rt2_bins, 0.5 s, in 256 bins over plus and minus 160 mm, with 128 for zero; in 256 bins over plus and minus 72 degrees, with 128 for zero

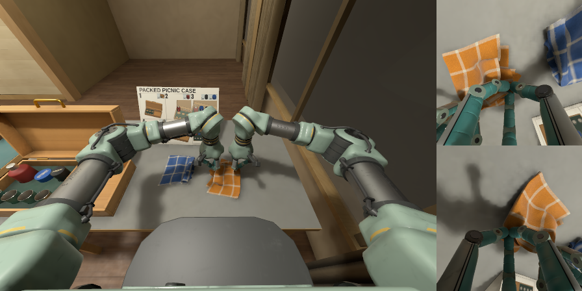R 484 -88 872, 0 3 -100, 2 100 3, 2, tips 0 -10 144, 8 4 144, -8 4 144. L 486 19 872, -1 -2 -100, 2 100 -2, 3, tips 0 10 144, 9 -2 144, -9 -5 144. Base. Head 0 46. Camera 108 -1 1390, 69 0 -72, -1 -100 0

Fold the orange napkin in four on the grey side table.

0 175 127 99 128 128 128 228 128 117 131 139 135 132 116 134 132 175 127 99 128 128 128 228 128 139 130 140 121 132 116 121 132 128 128 128 128 128
